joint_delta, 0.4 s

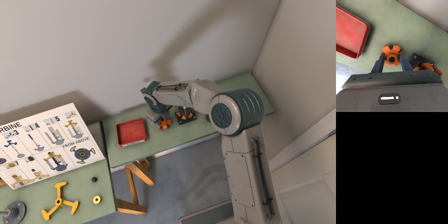R joints 12 53 36 88 -37 51 7, 627 112 45, 0 1 -100, 50 -87 -1, 45. Torso joints 560. Base. Camera 198 123 907, 47 -5 -88, -30 -95 -11

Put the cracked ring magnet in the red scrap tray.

R511474513499517526487500 B500500500
